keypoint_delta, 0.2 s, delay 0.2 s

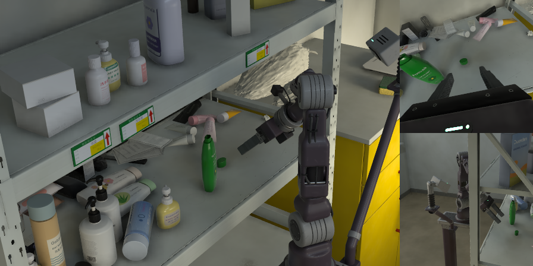R 101 917 1614, -55 70 46, 66 2 75, 70. Camera 2068, -2 48 88, 100 5 0

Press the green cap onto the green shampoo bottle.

R472547516482469516479465518
